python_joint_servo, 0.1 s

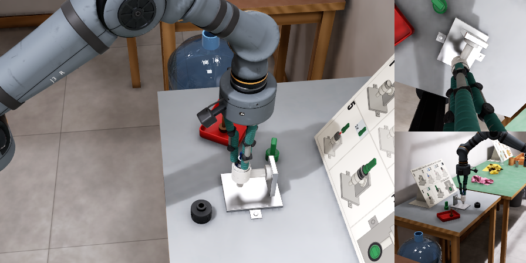R joints 8 -26 54 77 -16 58 -68, 646 111 113, 0 0 -100, 94 -35 0, 16. Torso joints 834. Camera 485 -597 936, 7 69 -72, 99 -11 -1
arm.servo_j([0.148, -0.451, 0.935, 1.345, -0.274, 1.009, -1.180])
arm.gripper.move(0.016)
torso.move(0.834)

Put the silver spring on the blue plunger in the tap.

arm.servo_j([0.148, -0.452, 0.939, 1.346, -0.271, 1.002, -1.178])
arm.gripper.move(0.013)
